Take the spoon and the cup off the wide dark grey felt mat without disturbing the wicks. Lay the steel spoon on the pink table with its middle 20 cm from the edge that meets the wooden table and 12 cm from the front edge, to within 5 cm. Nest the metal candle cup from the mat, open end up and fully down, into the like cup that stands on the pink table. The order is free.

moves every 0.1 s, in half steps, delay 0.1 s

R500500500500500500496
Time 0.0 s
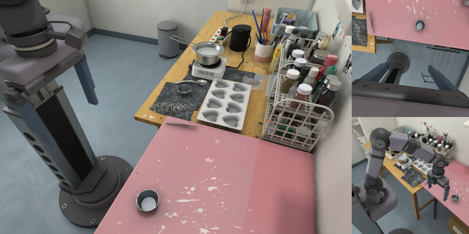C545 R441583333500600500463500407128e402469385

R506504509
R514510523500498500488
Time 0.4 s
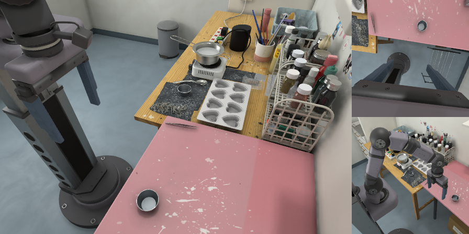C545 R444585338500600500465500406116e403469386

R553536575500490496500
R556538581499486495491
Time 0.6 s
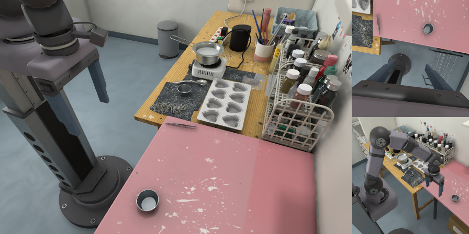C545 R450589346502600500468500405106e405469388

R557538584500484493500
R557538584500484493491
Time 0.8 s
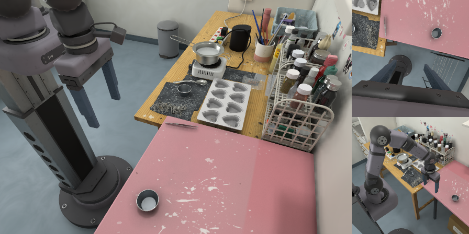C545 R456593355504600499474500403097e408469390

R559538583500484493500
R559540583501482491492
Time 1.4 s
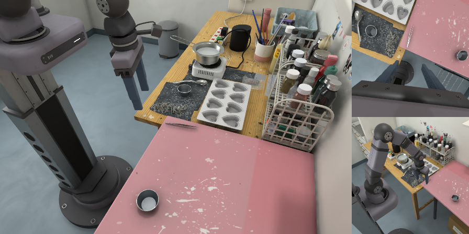C545 R475606382512599500493501400080e421474397

R561538584501482491500
R561538584501482491500
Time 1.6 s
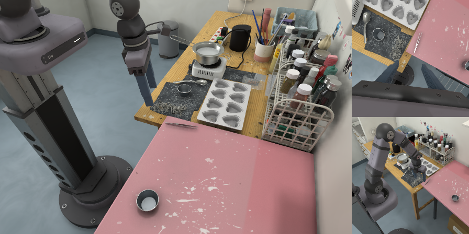C545 R481610392515599500500500400080e426477400

R559540583501484494500
R559540583501486494500
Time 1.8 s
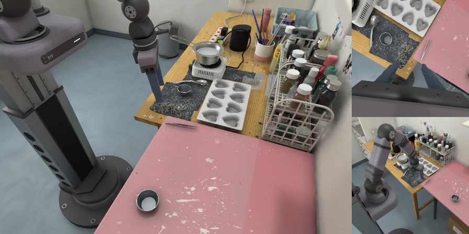C545 R487614401517599501506500400080e432480404

R559540583500488493500
R558540582500490493500
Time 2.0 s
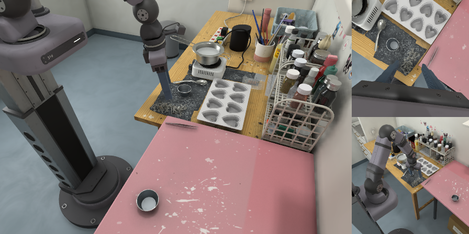C545 R493619410519598502511500401080e437485408

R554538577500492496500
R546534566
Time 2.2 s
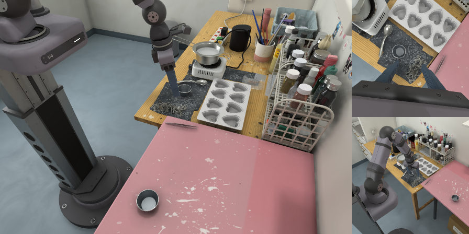C545 R499623418520598502514499401080e441490413

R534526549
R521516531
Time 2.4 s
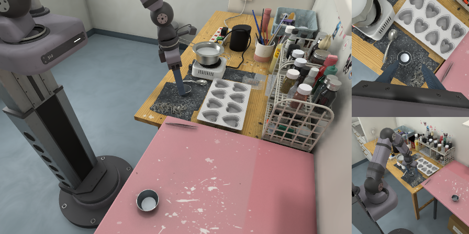C545 R503626424520598502514499401080e444494416

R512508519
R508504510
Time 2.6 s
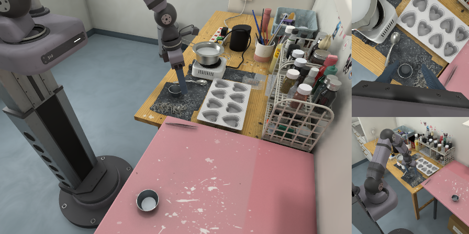C545 R504627426520598503514500401080e445495418

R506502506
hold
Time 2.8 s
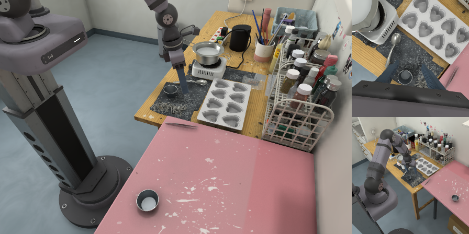C545 R505628427521598503514500401080e445496418

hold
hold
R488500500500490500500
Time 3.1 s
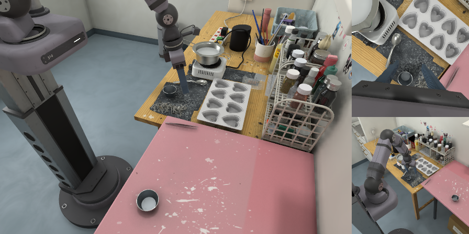C545 R505628427521598503514500401080e445496418

R478502501500480500500
R473502502500474500500
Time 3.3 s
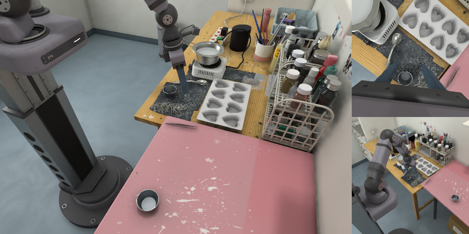C545 R503628427520598504519500402080e445495418

R475500503500470500497
R477500503500468500500
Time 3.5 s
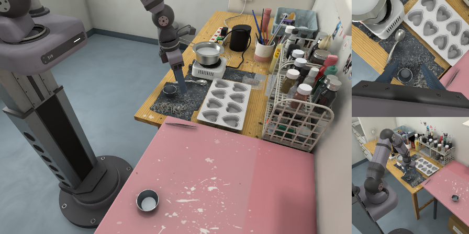C545 R501628427520598506529500404080e444494417

R477500503500468500500
R476502502500470500500
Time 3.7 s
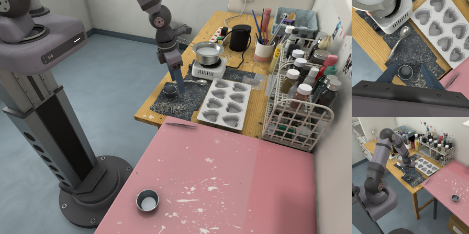C545 R498628428519598508540500409077e443493416

R477502503500470500500
R477502503502474501500
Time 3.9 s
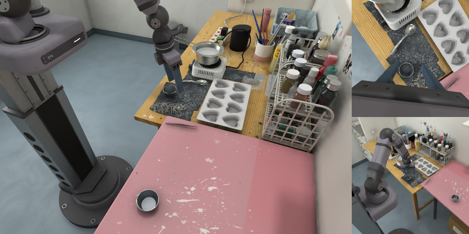C545 R496628428518598510550500414077e443492416

R480500502502480501500
R486500501500488500500
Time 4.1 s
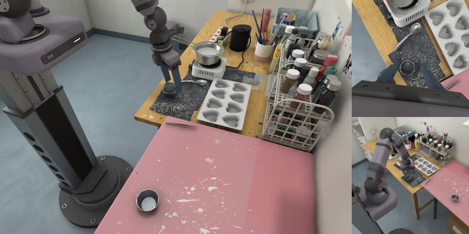C545 R493628428517598512558500418077e443492415

R493500500500492500500
hold
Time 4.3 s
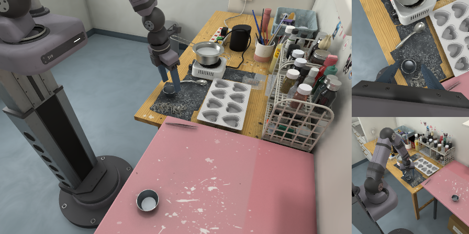C545 R492628428517598513561500421077e442491415

hold
hold
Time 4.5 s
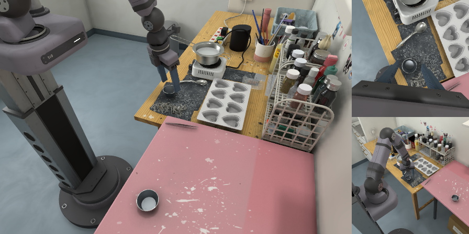C545 R492628428516598513562500422077e442491415

R493512500500500500497
R489524498500500500497
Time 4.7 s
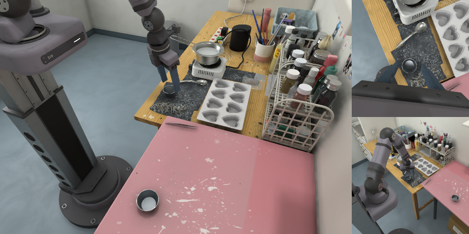C545 R491629428516598513562500422077e443492415

R492528498
R498522499
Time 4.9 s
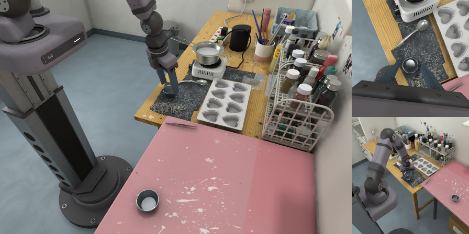C545 R490632428516598513562500422074e444494415

hold
R500504500
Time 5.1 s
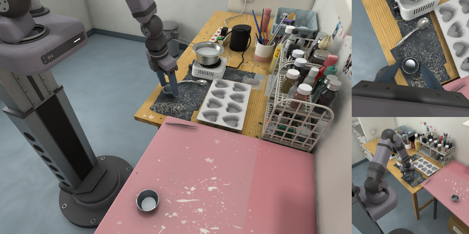C545 R490634428516598513562500422074e445495415

R500500500
R500500500500500500480
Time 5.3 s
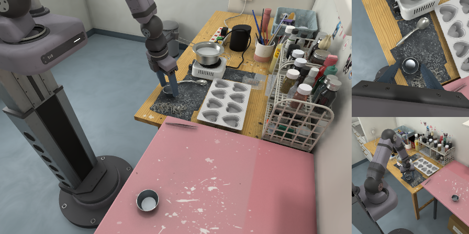C545 R490634428516598513562500422074e445495415

hold
hold
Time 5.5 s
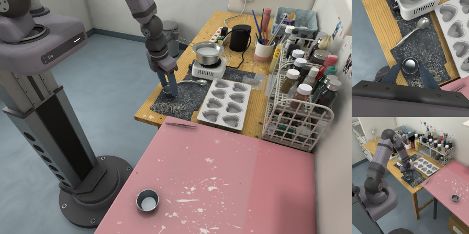C545 R490634428516598513562500422056e445495415

hold
hold
R500500500500500500497
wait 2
R500486500
R500468500
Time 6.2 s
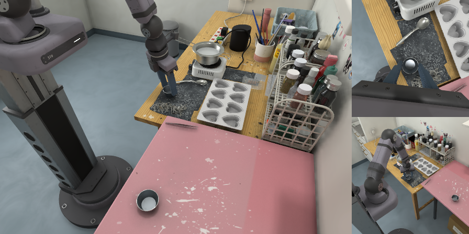C545 R490633428516598513562500422056e444494415

R507444497
R515428491500504500500
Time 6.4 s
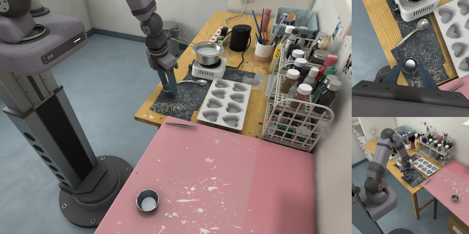C545 R490629428516598513562500422056e441490414

R538434476500510500500
R562450463499516502500
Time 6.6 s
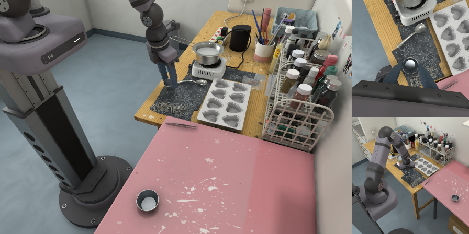C545 R493621427517598513560500420056e438486413

R583472452499522502500
R592488446500528500500
